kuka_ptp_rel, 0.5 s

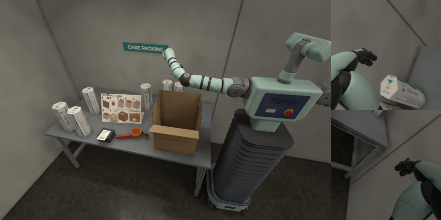R joints -5 77 -26 129 79 -46 1, 288 -277 305, -1 0 -100, 64 77 -1, 81, tips 13 -31 89, 18 110 90, 4 111 91. L joints 6 90 12 62 146 -105 -25, 355 628 555, -1 1 -100, -82 57 1, 81, tips 13 31 88, 18 -110 90, 4 -111 91. Torso joints 447. Base. Camera -869 548 1157, 76 11 -64, 14 -99 0

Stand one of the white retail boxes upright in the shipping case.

R: PTP_REL {A1 -0.33, A2 0.15, A3 0.19, A4 0.32, A5 -0.28, A6 0.13, A7 0.19}
L: PTP_REL {A1 -0.69, A2 0.08, A3 0.64, A4 0.10, A5 0.17, A6 -0.01, A7 -0.08}
SET_base({forward 139.3, left -11.9, turn_left 0.34})
